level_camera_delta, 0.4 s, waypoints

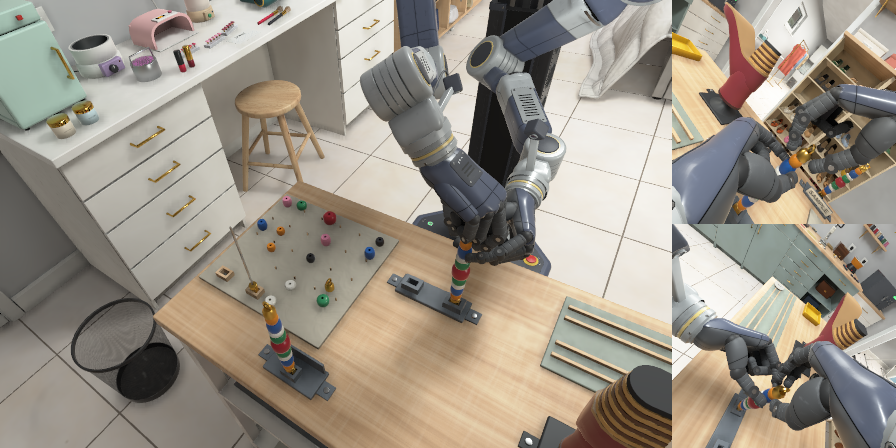R 146 459 419, -1 100 0, 79 0 -61, 23, tips 15 28 124, 24 66 126, 6 66 125, -10 40 66, -21 39 59. L 151 497 421, -93 18 -32, -32 0 95, 6, tips 16 -33 124, 16 -62 125, 7 -45 63, -10 -43 56, -22 -41 51. Base. Camera 652, -7 71 70, 100 9 0

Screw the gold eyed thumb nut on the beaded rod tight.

R500500500501451499486t500507500i500490499m500493500r500500500l499500499 L500500500500500500494t500485495i502513496m500500500r500501500l501501500 B500500500
